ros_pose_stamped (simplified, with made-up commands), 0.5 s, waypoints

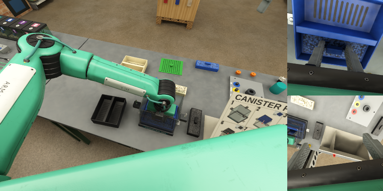R 457 -471 465, 0 0 -100, 0 -100 0, 110. L 371 -137 49, -1 1 -100, -47 -88 -1, 42. Base. Camera 125 -17 632, 55 -11 -83, -19 -98 0
right_pose: {position: {x: 0.4575, y: -0.4709, z: 0.4646}, orientation: {x: -1.000, y: 0.000, z: 0.001, w: 0.001}}
right_gripper: {position: 0.1100}
left_pose: {position: {x: 0.3707, y: -0.1366, z: 0.0487}, orientation: {x: -0.970, y: 0.244, z: 0.004, w: 0.004}}
left_gripper: {position: 0.0418}
base: {forward: 0.0000, left: 0.0000, turn_left: 0.000}

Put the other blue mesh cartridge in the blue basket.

right_pose: {position: {x: 0.4574, y: -0.4709, z: 0.4647}, orientation: {x: -1.000, y: 0.000, z: 0.001, w: 0.001}}
left_pose: {position: {x: 0.3706, y: -0.1362, z: 0.1091}, orientation: {x: -0.970, y: 0.244, z: 0.000, w: 0.005}}
left_gripper: {position: 0.0538}
base: {forward: -0.0001, left: 0.0001, turn_left: 0.001}
